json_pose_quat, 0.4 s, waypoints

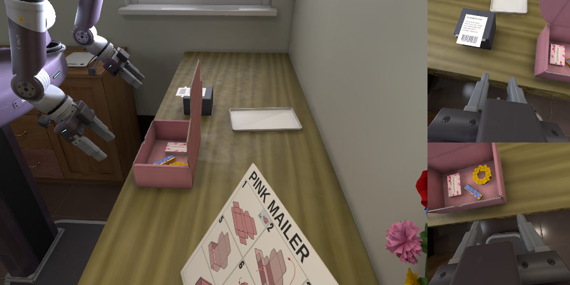R 337 -122 920, 52 13 -84, 3 -99 -13, 65. L 335 240 949, 64 12 -76, 4 -99 -12, 35. Base. Camera 672 -759 1383, -6 82 -57, 100 6 -1
{"right": {"position": [0.337, -0.122, 0.920], "rotation": [0.067, -0.960, 0.003, -0.271], "gripper": 0.065}, "left": {"position": [0.335, 0.240, 0.949], "rotation": [0.063, -0.937, 0.003, -0.342], "gripper": 0.035}, "base": [0.000, 0.000, 0.000]}

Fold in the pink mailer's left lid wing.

{"right": {"position": [0.343, -0.122, 0.918], "rotation": [0.068, -0.961, 0.003, -0.268]}, "left": {"position": [0.341, 0.240, 0.947], "rotation": [0.063, -0.938, 0.004, -0.340]}, "base": [0.002, 0.000, 0.000]}
